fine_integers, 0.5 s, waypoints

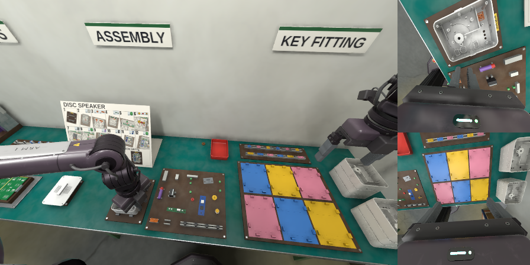R 413 -356 305, 0 0 -100, 0 -100 0, 110. L 316 242 70, 0 0 -100, 90 -43 0, 16. Base. Camera 135 9 645, 70 8 -71, 11 -99 0
41268,-35639,30488,-31412,12,39,11000,31629,24158,7043,26540,16787,12,1565,0,0,0

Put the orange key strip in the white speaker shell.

41289,-35687,30493,-31412,11,48,11000,27831,19250,5094,22081,22259,9,1565,-13,2,0
